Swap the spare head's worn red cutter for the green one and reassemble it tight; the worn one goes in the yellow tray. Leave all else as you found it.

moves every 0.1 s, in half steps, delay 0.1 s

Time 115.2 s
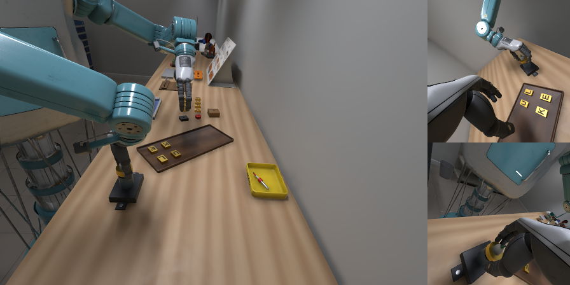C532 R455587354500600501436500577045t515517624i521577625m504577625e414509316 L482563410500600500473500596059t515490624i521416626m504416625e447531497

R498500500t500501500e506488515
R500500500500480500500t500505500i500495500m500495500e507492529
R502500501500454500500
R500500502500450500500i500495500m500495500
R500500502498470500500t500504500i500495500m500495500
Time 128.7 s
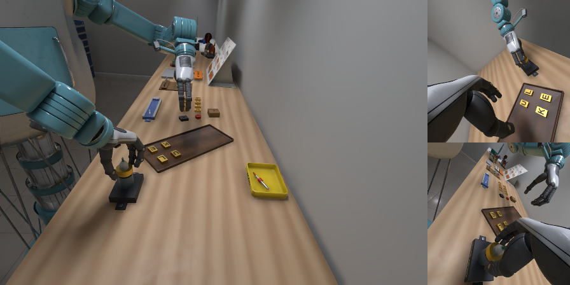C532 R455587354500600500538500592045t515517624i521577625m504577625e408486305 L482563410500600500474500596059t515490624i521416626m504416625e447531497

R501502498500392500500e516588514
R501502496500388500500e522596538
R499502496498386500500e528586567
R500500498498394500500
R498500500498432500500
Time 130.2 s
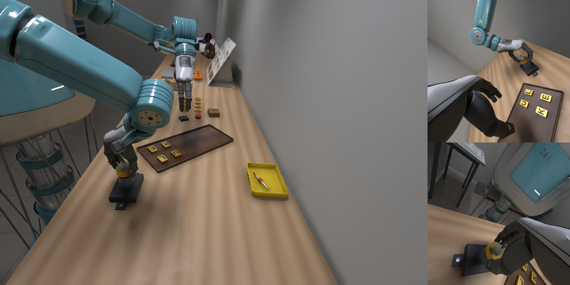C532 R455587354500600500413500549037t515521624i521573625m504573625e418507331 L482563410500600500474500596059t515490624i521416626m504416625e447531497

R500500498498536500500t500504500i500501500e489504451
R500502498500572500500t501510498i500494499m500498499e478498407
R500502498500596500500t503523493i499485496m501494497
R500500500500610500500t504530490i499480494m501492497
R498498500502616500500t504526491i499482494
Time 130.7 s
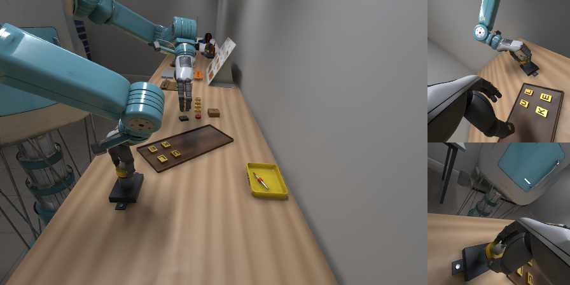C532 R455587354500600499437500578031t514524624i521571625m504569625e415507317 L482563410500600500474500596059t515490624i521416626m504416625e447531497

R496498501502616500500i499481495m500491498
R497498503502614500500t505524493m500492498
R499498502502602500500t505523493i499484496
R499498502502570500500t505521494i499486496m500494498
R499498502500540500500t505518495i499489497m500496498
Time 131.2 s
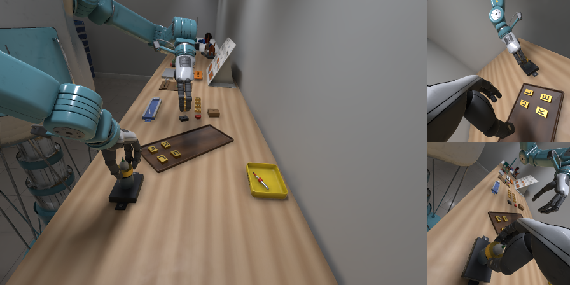C532 R455587354500600500531500595030t514524624i522570625m504568625e405494298 L482563410500600500474500596059t515490624i521416626m504416625e447531497

R499498502500526500500t504515497i499491498m500497499
R499500502500522500500t504513497i499492498m501498499
R499500504500522500500
R499498502500524500500
R499498502500524502500t504516496i500490498m500497499
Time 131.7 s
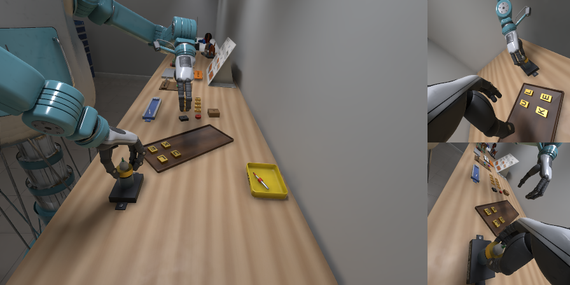C532 R455587354500600500556500583031t514523624i521570625m504568625e406487301 L482563410500600500474500596059t515490624i521416626m504416625e447531497

R499498504500524500500t504519495i500489497m500496498
R499498504500524500500t505521495i499487497m500495499e506482517
R500498506502548500500e506490515
R501498506500584500500i499488497e504500507
R501498506498608500500t505520495i500490497m500497499e505528497
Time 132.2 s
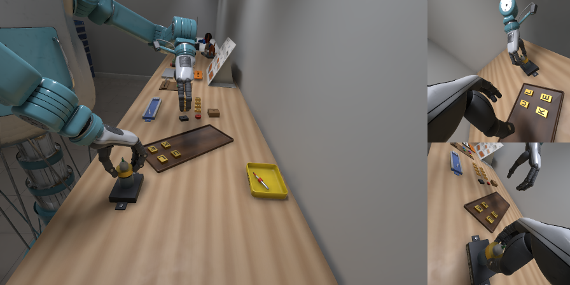C532 R455587354500600501577499564030t514522624i521569625m504567625e407483305 L482563410500600500474500596059t515490624i521416626m504416625e447531497

R499500504498614501500t505519496i500492498m500498499e504570484
R499500504500614500500t506517496i500494498m500499499e505604486
R501500504500612502500t506516497e504626501
R501500504500602502500t506515497e510608524
R501500504500588500500t506514497
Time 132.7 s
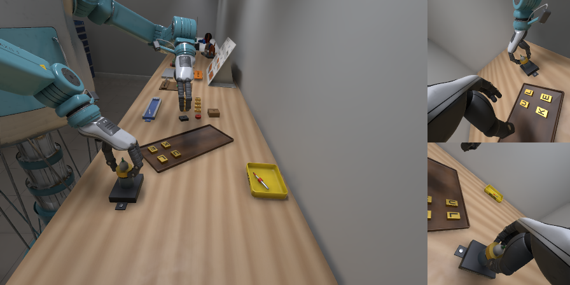C532 R455587354500600500596500471031t513522624i521569625m504568625e408501303 L482563410500600500474500596059t515490624i521416626m504416625e447531497

R501500506498560500500t502506499i500496500m500499500
R501498506498530500500t499499500i500499500m500499500
R503500505500510500500t499498500i500501500m500501500
R503500503t500497500m500501500
Rt501498500i500502500m500502500
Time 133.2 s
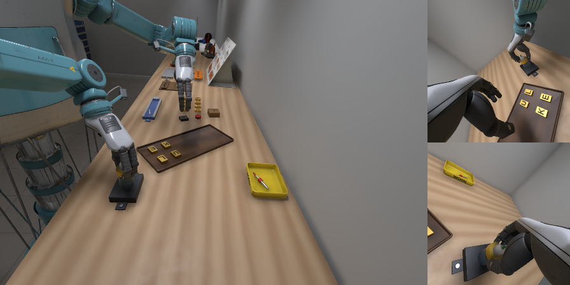C532 R455587354500600500573500431034t513521624i521571625m503569625e411511309 L482563410500600500474500596059t515490624i521416626m504416625e447531497

Rt501496500i500504500m500504500
Rt501496500i500506500m501507500
Rt501497500i500504500m501507500
Rt501499500m501504500
R498500500500490500500t501500500m500501500
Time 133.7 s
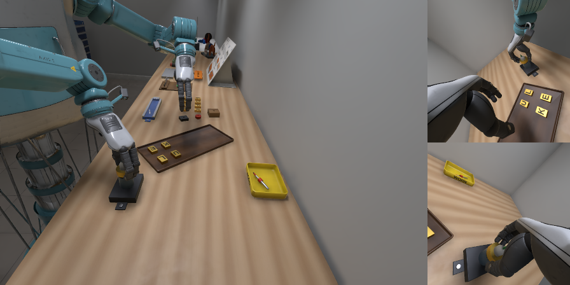C532 R455587355500600500573500431044t514517624i521576625m504576625e411511309 L482563410500600500474500596059t515490624i521416626m504416625e447531497

R498500500500462500500t501500500
R500502498500430500500
R500500498500404500500e459484430
R498500500500392500500
R498500500500388500500e460458442
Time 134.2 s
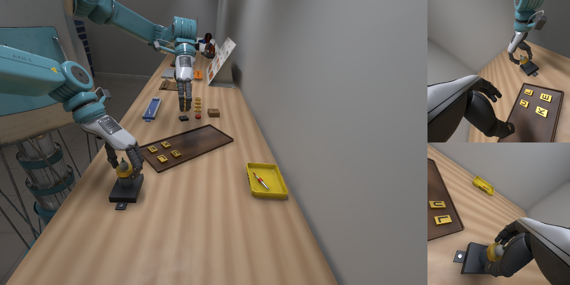C532 R455587355499600500595500469045t515517624i521576625m504577625e406508300 L482563410500600500474500596059t515490624i521416626m504416625e447531497

R498500499502388500500
R498500500502394500500e500420500
R500500500502402500500
R501496498500430500500
R503496497500462500500
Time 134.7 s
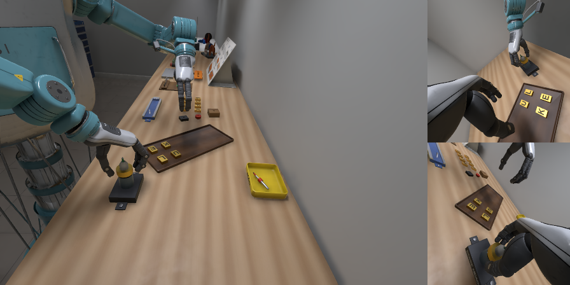C532 R454588355500600500579500561045t515517624i521576625m504577625e403492296 L482563410500600500474500596059t515490624i521416626m504416625e447531497

R502498500500480502500
R500500500502484501500
R502498501502486500500
R501498504502484500500e507498511
R500500500500484500500e502504500
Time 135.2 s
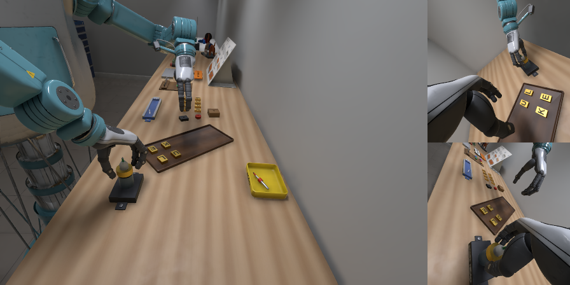C532 R455587355500600501562499578045t515517624i521576625m504577625e408483305 L482563410500600500474500596059t515490624i521416626m504416625e447531497

R497502497498484500500e500510494
R499502496498484500500
R500500498498484500500e501506496
R500500500500484500500
R500500500500484500500
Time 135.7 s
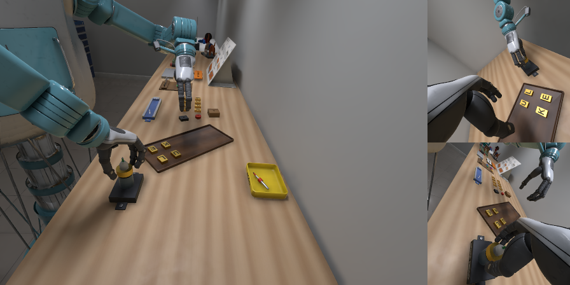C532 R454587354500600500550500587045t515517624i521576625m504577625e408485304 L482563410500600500474500596059t515490624i521416626m504416625e447531497

R502500500500484500500
R500500502500480500500
R501500504502448500500e504530499
R500500502502412500500e508566498
R501502496498392500500e516588514
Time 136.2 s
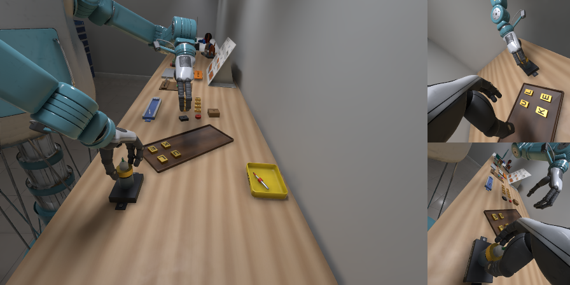C532 R455587355500600501528499596045t515517624i521576625m504577625e408488305 L482563410500600500474500596059t515490624i521416626m504416625e447531497

R500502494498388500500e522594538
R500500498498386500500e527590565
R500500500498392500500e528574586
R498500500498428500500
R499500502500468500500e511504534
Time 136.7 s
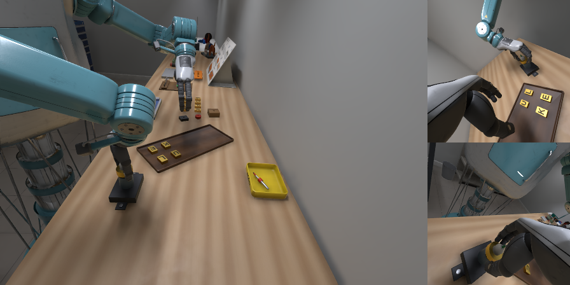C532 R455587354500600500435500576045t515517624i521576625m504577625e414510316 L482563410500600500474500596059t515490624i521416626m504416625e447531497

R499500502500492500500t500501500i500499500m500499500
R500500500500478500500t500505500i500495500m500495500
R500500502500452500500e515504558
R500500502498452500500t500505500i500495500m500495500
R500498502498472500500t500504500i500495500m500495500
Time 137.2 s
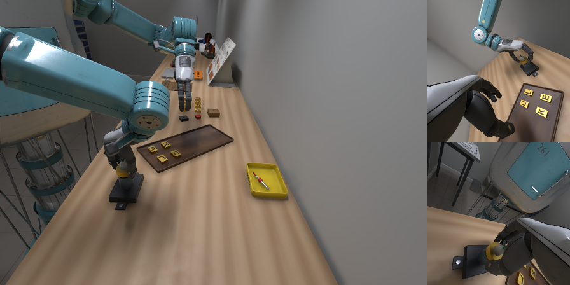C532 R455587354500600501416500554038t515520624i521573625m504574625e417512325 L482563410500600500474500596059t515490624i521416626m504416625e447531497

R500500500500512500500t500504500m500495500
R500500500500552500500t501508498i500495499m500498499
R500500498500584500500t502520495i499488497m500496498
R500500500500604500500t503529491i499482495m500493497
R500500500502614500500t504528491i499482494m500492497
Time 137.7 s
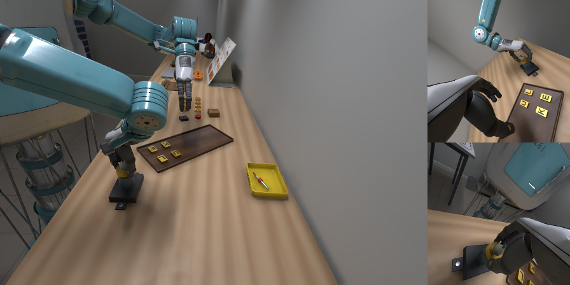C532 R455587354500600499429500570031t514523624i522570625m504569625e415510320 L482563410500600500474500596059t515490624i521416626m504416625e447531497

R498500500502616500500i499480494m500490497
R499500502502614500500t504526492i498482494m501491497e456444425
R499498502500612500500t504524493i498483495m501492498
R499498502502586500500t504522494i499485496m501494498
R500498502502550500500t504519495i499487497m500495499
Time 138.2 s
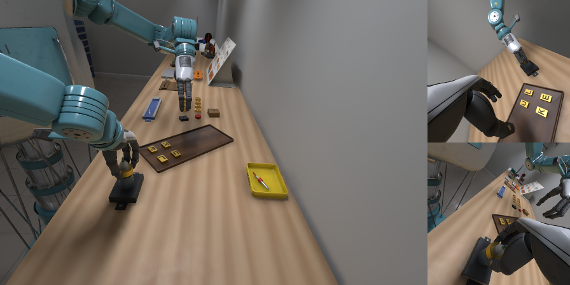C532 R455587354500600499522501597030t514524624i521569625m504568625e405497298 L482563410500600500474500596059t515490624i521416626m504416625e447531497

R500500502500526500500t504517496i499489498
R500500502500518500500t503515497i499490498m500496499
R499500502500516500500t503512498i500491498m501497499
R499500502500516500500
R500500502500516500500t503511498i499492498
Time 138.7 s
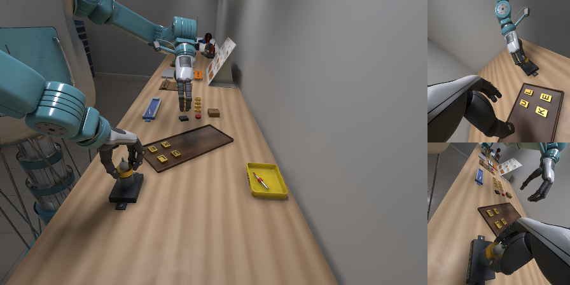C532 R455587354500600500551500586031t514523624i521569626m504568625e405489299 L482563410500600500474500596059t515490624i521416626m504416625e447531497

R499500502500516500500i499493498m500497499
R499500502500516500500
R499500502500518500500
R500500502500518500500t504512497i499492498
R501498504500516498500t504514497i499491498
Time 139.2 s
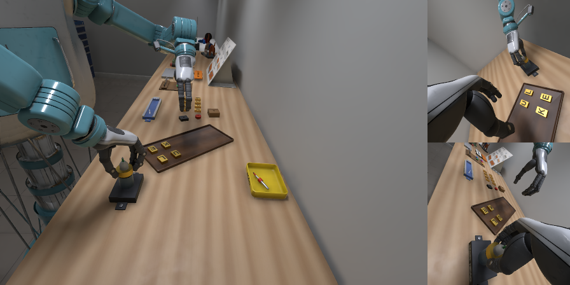C532 R455587354500600501563500577031t514523624i521569625m504569625e407485303 L482563410500600500474500596059t515490624i521416626m504416625e447531497

R501498504500518498500m500496499e505488513
R501500504500548500500t503517496i500489497e501492506
R501500504500586500500e504502507
R501500504498608500500i500491498e506528499
R501500504498614500500t504517496e504568484
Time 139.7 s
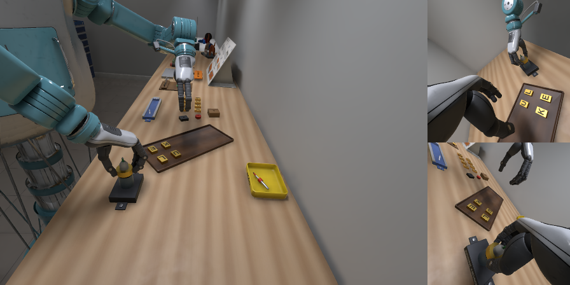C532 R455587354501600501588499548031t514522624i521568625m504568625e408483305 L482563410500600500474500596059t515490624i521416626m504416625e447531497

R500500502500614500500e504604484
R500500502500612500500e503628497
R500500502500600502500t505515497e507616519
R500500502500586502500t504512498i499492498m501497499
R501500504500556500500t501505499i500496499m500499499
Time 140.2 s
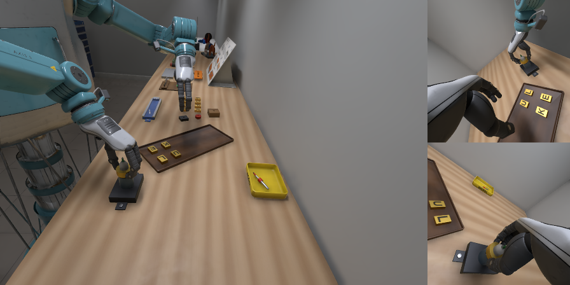C532 R455587354500600500589500454031t514523624i521569626m504569625e409507304 L482563410500600500474500596059t515490624i521416626m504416625e447531497

R501500504500528498500t499499500i500499500m500501500
Rt499498500i500501500
Rt500498500i500501500m500501500
Rt500498500i500502500m500502500
Rt500496500i500504500m500505500
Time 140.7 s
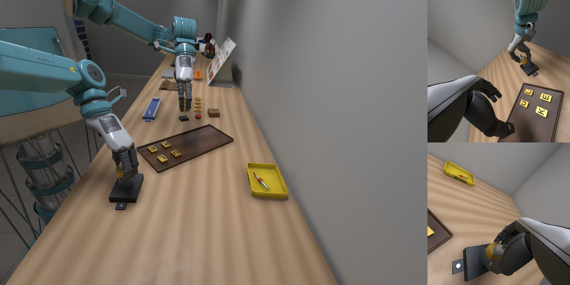C532 R455587354500600500573500432035t514521624i522572626m504571625e411512309 L482563410500600500474500596059t515490624i521416626m504416625e447531497

Rt501495500i500506500m500507500
Ri500504500m500505500
R500500500500502500500t501498500
R500500500500490500500
R500500500500458500500
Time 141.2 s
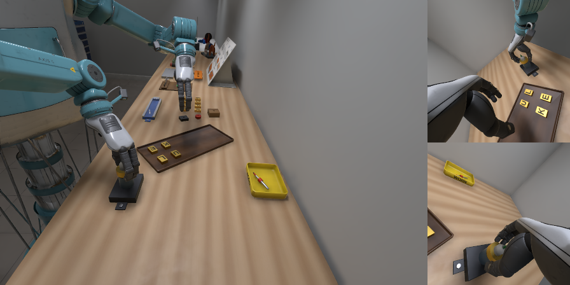C532 R455587355500600500573500432046t515517624i522577626m504577625e411512309 L482563410500600500474500596059t515490624i521416626m504416625e447531497

R500500498500426500500e477468450
R500500498500402500500
R500500498500392502500e461454436
R498500499500386502500e467446451
R498500500502388500500
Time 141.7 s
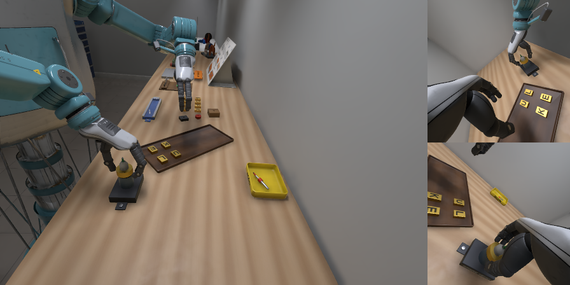C532 R455587354499600499600501501046t515516624i522577626m504577625e405505297 L482563410500600500474500596059t515490624i521416626m504416625e447531497

R498500500502394500500
R500498500502404500500
R504496499502434500500
R506496499500464500500
R502498500500480500500
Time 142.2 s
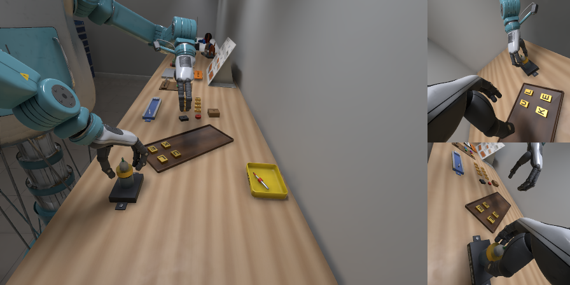C532 R455587354500600500570500572046t515516624i522577626m504577625e405488299 L482563411500600500474500596059t515490624i521416626m504416625e447531497

R500500498500484500500
R500500500502484500500e508492514
R501498504502484500500e506500509
R500500500500484500500e502502501
R498502499499484502500e501506496
